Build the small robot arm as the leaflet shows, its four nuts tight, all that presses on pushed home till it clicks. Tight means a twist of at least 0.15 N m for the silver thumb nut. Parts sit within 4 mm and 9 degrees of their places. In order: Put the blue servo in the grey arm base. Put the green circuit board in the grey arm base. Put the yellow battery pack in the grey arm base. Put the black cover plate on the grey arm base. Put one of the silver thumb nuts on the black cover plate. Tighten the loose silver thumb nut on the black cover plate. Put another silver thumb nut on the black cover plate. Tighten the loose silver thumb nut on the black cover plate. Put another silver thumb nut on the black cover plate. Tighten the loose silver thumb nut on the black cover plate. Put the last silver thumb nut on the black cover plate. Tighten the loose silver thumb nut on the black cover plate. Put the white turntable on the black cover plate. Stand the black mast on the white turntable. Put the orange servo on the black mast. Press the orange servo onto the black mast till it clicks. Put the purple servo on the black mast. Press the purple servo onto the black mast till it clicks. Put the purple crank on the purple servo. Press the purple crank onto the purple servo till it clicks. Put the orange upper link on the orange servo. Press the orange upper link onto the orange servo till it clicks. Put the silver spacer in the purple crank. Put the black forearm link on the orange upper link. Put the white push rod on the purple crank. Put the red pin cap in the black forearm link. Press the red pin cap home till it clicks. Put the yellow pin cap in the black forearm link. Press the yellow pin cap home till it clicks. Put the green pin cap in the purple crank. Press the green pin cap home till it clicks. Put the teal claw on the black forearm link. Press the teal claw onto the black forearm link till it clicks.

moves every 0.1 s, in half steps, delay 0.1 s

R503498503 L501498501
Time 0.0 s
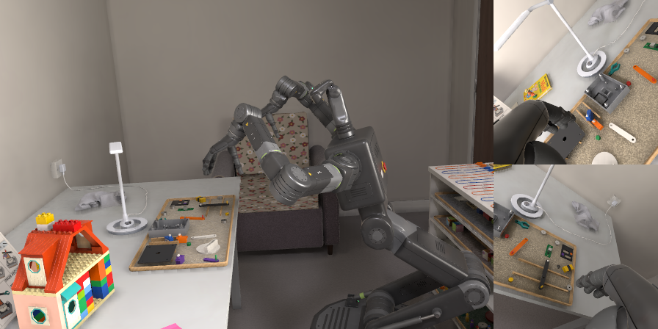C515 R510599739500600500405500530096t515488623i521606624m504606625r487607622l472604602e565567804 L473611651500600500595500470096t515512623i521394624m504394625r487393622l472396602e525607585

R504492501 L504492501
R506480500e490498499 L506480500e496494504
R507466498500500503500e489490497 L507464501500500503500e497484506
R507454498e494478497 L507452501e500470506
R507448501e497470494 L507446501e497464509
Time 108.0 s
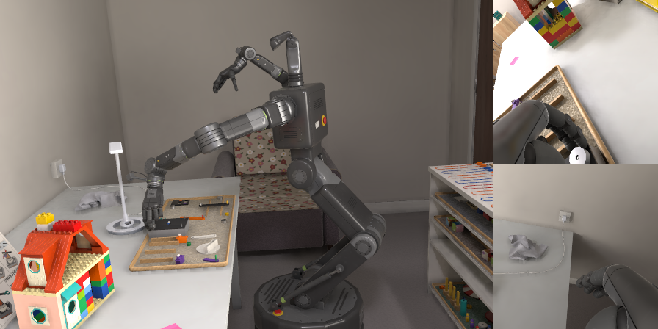C515 R467561867489591460404500528096t515488623i521606624m504606625r487607622l472604602e556562903 L398666677501600501506499600022t516471624i524438626m506431625r490460566l478461560e462585667

L504500498500590500500t498494498i499509498m500504498r500499498l501499498
L504500498499588501500t499489497i499511498m500506498r500500497
L504500498500590503500t500488497i499508498r500500497l501499497
L504500498501590501500r500500497
L504498496500590500500m500503499r500500497l500500498
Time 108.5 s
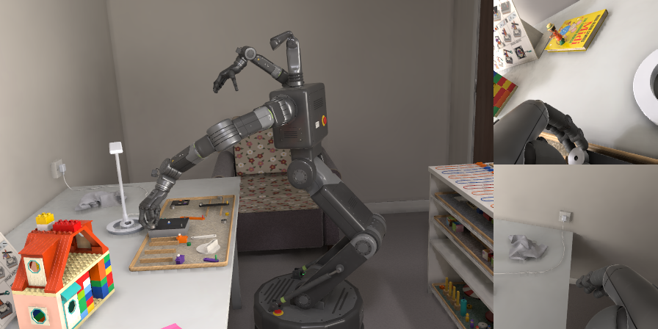C515 R467561867489591460404500528096t515488623i521606624m504606625r487607622l472604602e557562903 L398666677501600500580499560016t518469624i524441625m506435624r490460563l479460557e475581655

L504498496499584501500t498490497r500500497l500500498
L503498494500576503500i498507498r500500497l500500498
L503500494501568501500
L500498494501548501500r500499497l500499498
hold
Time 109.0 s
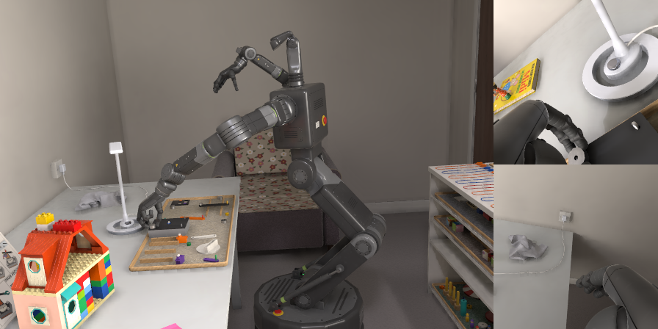C515 R467561867489591460404500528096t515488623i521606624m504606625r487607622l472604602e557562903 L398666677501600500600499497016t518469624i524440626m506436624r490460559l479460554e484578649

L500498494499506501500
Lt496490497i499509497m500502500r500499499l500499498
hold
L500498500500500500500
Lt495490497r500499499
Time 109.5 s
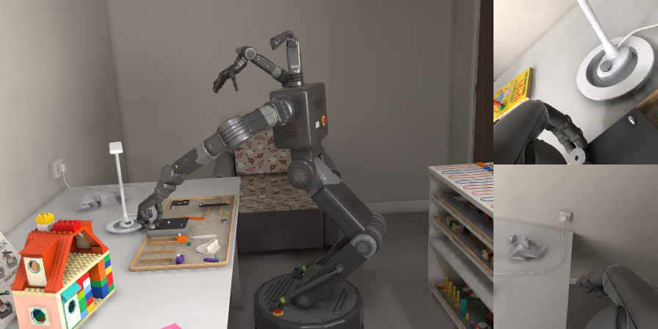C515 R467561867489591460404500528096t515488623i521606624m504606625r487607622l472604602e556562903 L398666677500600500600500491016t519469624i524440626m506436624r490458557l478458551e484578648

hold
hold
L501498501
hold
hold
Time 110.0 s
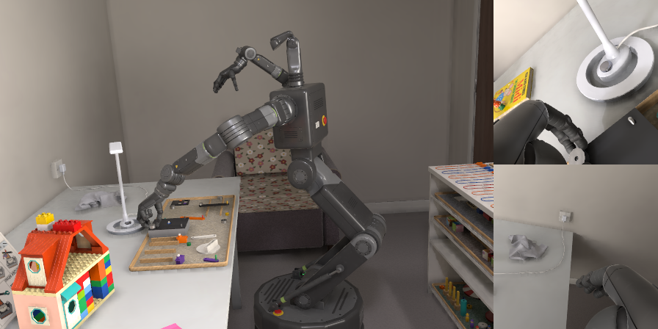C515 R467561867489591460404500528096t515488623i521606624m504606625r487607622l472604602e556562903 L398666677500600500600500491016t518469624i524440626m506436624r490458556l478458551e484578648

L500498500
Lt495492498i499508498
L500498497500500500500t498496499i500503499m500501500
L500498494t501500500i500499500m500499500
L501498490499498499500t500501500i500498500
L501498487499496499500t499501500i500497500m500498500
L501498493501478499500t499502500i500498500m500497500
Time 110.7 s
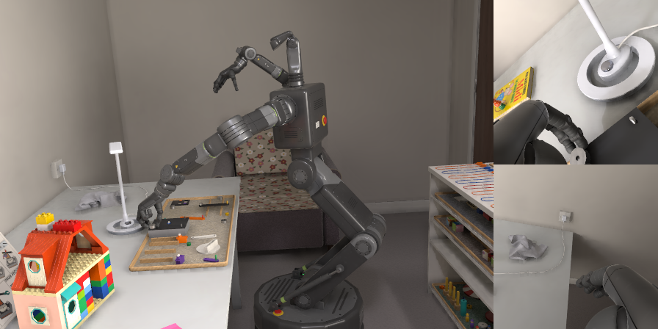C515 R467561867489591460404500528096t515488623i521606624m504606625r487607622l472604602e557562903 L398666677500600500600500492018t519471624i524439626m506436624r490458556l478458551e484578648

L503498497501454499500t499504499i499496499m500495500
L500498503500436500500t498507500i499491499m500494501r500502503l500501501
L499496501499426501500t497507500i499491499m500496501r500502506l501502505
L500498503499416501500t498502501i500495500
L500498503500410500500i501500500l501502504
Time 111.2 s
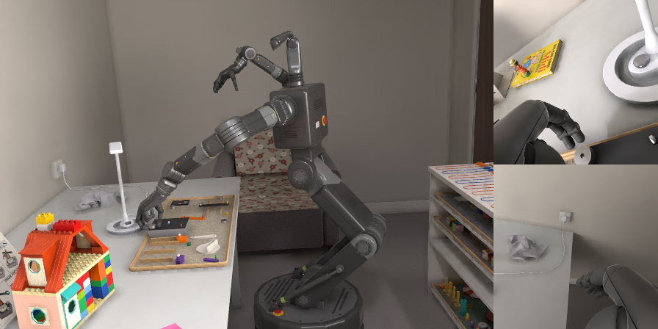C515 R467560867489591460404500528096t515488623i521606624m504606625r487607622l472604602e556562903 L398666675500600500595499532035t517478624i523428625m506429625r490459559l478460552e482579650

L500498503499410499500i500502500r500500502l500501504
L500498503499410499500t499499500r500500502l500500504
L502500504499412499500i500501500r500500502e442518549
L502498504501410499500r500500502
L500498503501410499500r500500502
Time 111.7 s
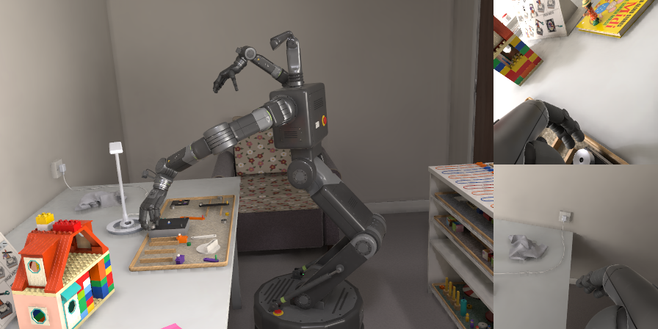C515 R467561867489591460404500528096t515488623i521606624m504606625r487607622l472604602e556562903 L398666675500600500544500590034t514478625i523428625m506429625r490460564l479461559e470584659

L501500501500410497500
L503500503499420499500
L503498503500450500500
Lt501496500i500503500m500503500
Lt501494500i500505500m500505500
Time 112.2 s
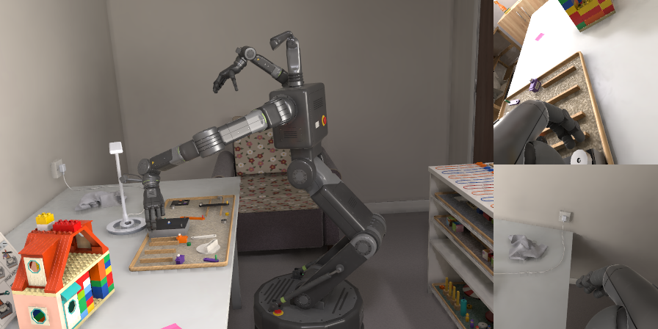C515 R467561867489591460404500528096t515488623i521606624m504606625r487607622l472604602e557562903 L398666676500600501477499597034t514478625i524429625m506429625r490460566l479461560e460589671

Lt500494500i500505500
Lt500499500i500505500m500505500
L501498499499510499500i500505500m500505500
L501498499499540499500i500505500m500505500
L501498499500570500500i500505500m500505500e533478457
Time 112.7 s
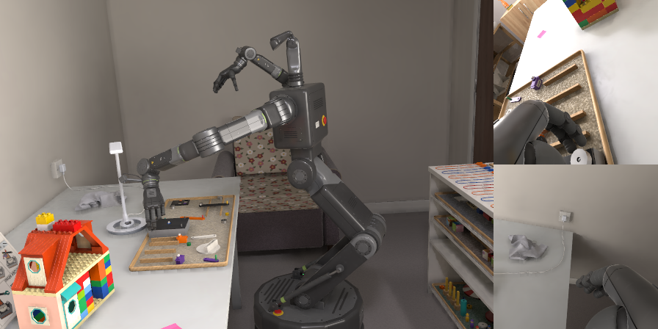C515 R467561867489591460404500528096t515488623i521606624m504606625r487607622l472604602e557562903 L398666676500600501478499598024t515475625i524436625m506436625r490460566l479461560e460589671

L503498500501586501500i500505500m500505500
L503498500500588500500i500505500m500505500
L503500500500588500500i500505500m500500499
L503498500501590501500t500493498i499502499m500501499
L504498501501590501500t500487497i499504498m500502499r500500498l500500498
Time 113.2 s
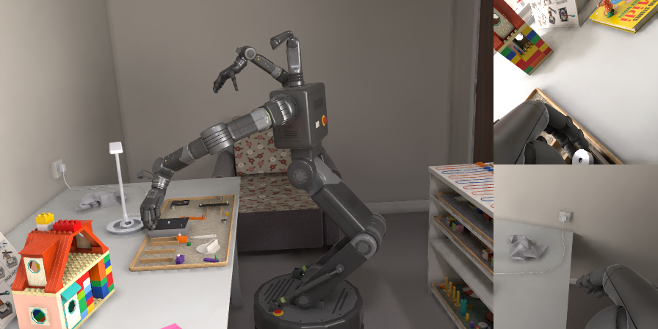C515 R467561867489591460404500528096t515488623i521606624m504606625r487607622l472604602e557562903 L398666675501600500546500589019t516476625i524442626m506442625r490460566l479461560e470584659

L504498501500590500500t500483496i498506497m500506498r500500497
L503498500500588500500i498509497l501500497
L501498499501586501500t499487497r500500497
L504498498501580501500m499507497r500500497l501499498
L504498498501570501500l501500498
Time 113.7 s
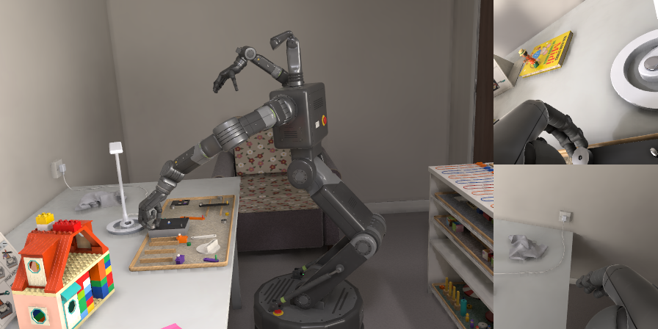C515 R467561867489591460404500528096t515488623i521606624m504606625r487607622l472604602e557562903 L398666676501600500595499530017t517472624i524440626m506441625r490460562l479461557e482579650

L503498497500554500500r500500497l500500498
L503498497500530500500
Lr500499497l500500498
hold
L503498497500498500500r499499498l500499498
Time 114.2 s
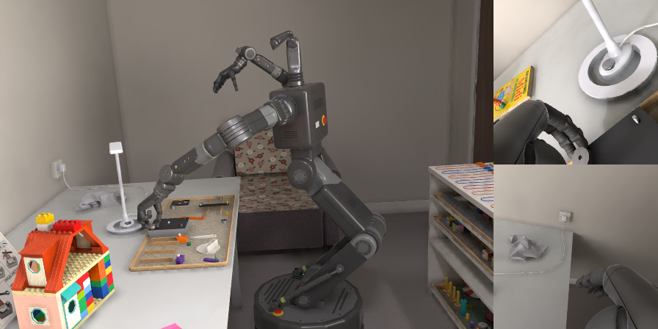C515 R467561867489591460404500528096t515488623i521606624m504606625r487607622l472604602e557562903 L398666676500600500600500492017t516472625i524440626m506441625r491460558l479460554e484578648

hold
hold
Lt499490498i498508497m500505498r500499499l500499499
L503498497500498500500t500496499i499503499m500502499r500499500l501500500
L506494497t500501500i500499500m500499500r500500501l500501500
L508494500500492500500t500501500i500499500m500499500r500501501
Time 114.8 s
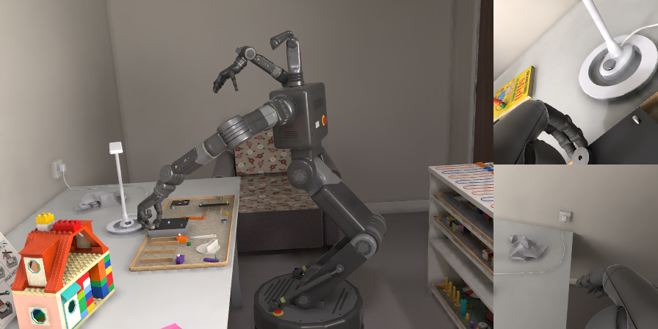C515 R467561867489591460404500528096t515488623i521606624m504606625r487607622l472604602e557562903 L398666676500600500600500492018t516473625i524439626m506441625r490458556l479459552e485578648

L507494501500470500500t500502500i500499500m500499500
L504496501500448500500t500503500i500499500m500499500
L501496501500430500500t500505500i499496499m500496499r500500501l501500501
L501496501500420500500t499506500i499491499m500490499r500500502
L501498501500412500500t499503500i499491498m500490499r500499504l501501505e455514527
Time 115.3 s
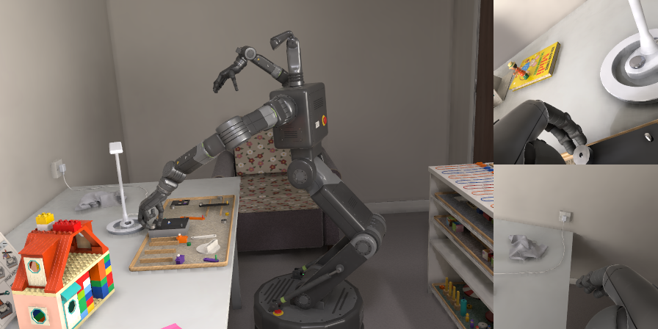C515 R467560867489591460404500528096t515488623i521606624m504606625r487607622l472604602e557562903 L399665676500600500595500531028t516477625i524433626m506435625r490459558l478460552e484578649

L499498501500412500500t499500500i500496499m500495500r500501504l500501504
L497496503497410500500i500501500r500500503
L501498501499410499500r500500502l500500502
L500498503499412499500r500500502
L501498501499410499500m501501500r500500502l501500502
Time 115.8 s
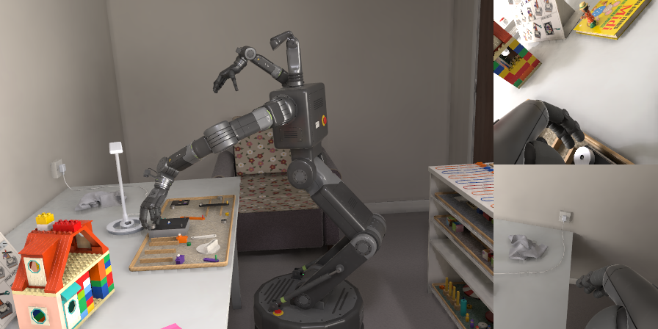C515 R467561867489591460404500528096t515488623i521606624m504606625r487607622l472604602e557562903 L399665676499600500553500585035t515478625i524428625m506428625r490459562l478461557e472583657

L501498501499412499500r500500502
L501498501501412499500r500500502l500500502e448518558
L500498503501428499500
L500496503500460500500
Lt500494500i500505500m500505500
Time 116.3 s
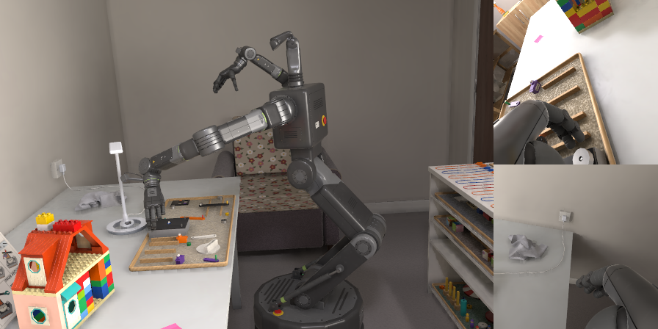C515 R467561867489591460404500528096t515488623i521606624m504606625r487607622l472604602e556562903 L398665676500600500477500597034t515478625i524428625m507429625r490459566l478461560e460588670

L503498500
L503498500500502500500t500494500i500505500m500505500
Lt500499500i500505500m500505500
L501498501500518500500i500505500m500505500
L501498499500550500500i500505500m500505500
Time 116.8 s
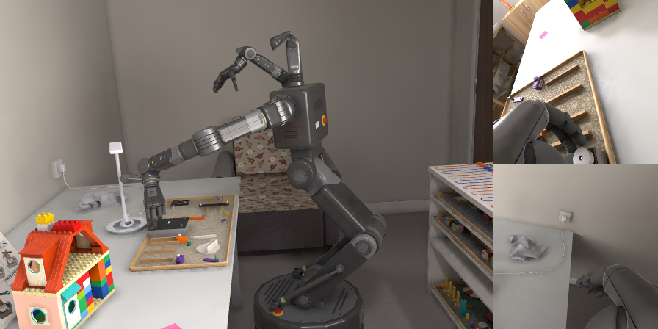C515 R467561867489591460404500528096t515488623i521606624m504606625r487607622l472604602e556562903 L399665676500600500477500597023t515474625i524436626m507436625r490459566l478461560e459588671

L501498499500576500500i500506500m500505500
L503498500500586500500t500495499i500502499m500501499
L504498501500590500500t500489498i499502499m499501499r500500498l501499498
L503498503500588500500t500485496i499504498m499503498r500500497
L503496500501588501500i499507498m500505498l501500497
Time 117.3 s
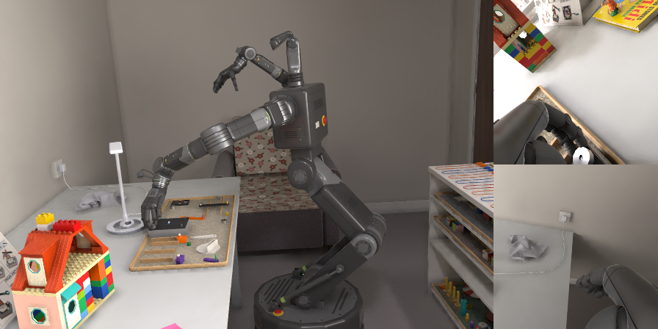C515 R467561867489591460404500528096t515488623i521606624m504606625r487607622l472604602e556562903 L398665676500600500543500590018t516472625i524438626m506439625r490459565l479461559e468585661

L501496499501588501500t500487496i499509497m500506497r500500497l500500497
L501496499501588501500m500507498r500500497
L503496500500588500500r500500497l500500498
L503496500500584500500t499488497m500506498r500500497l501499498
L503496500503576500500
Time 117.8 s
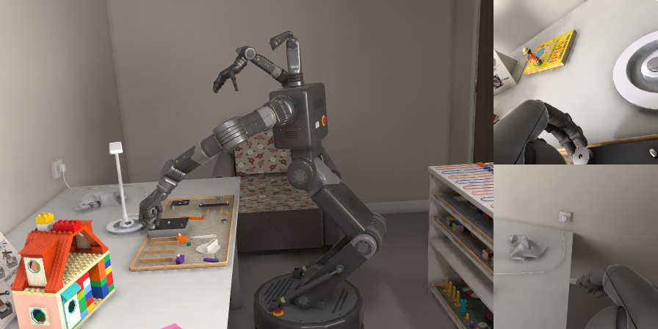C515 R467561867489591460404500528096t515488623i521606624m504606625r487607622l472604602e556562903 L398665676500600499594500533017t516470624i524438626m506439625r490459560l479460555e481580650

L503496500503568500500r500499497l500499498
L503496500501548501500
hold
Lt501488497m500507497r499499499l500499498
hold
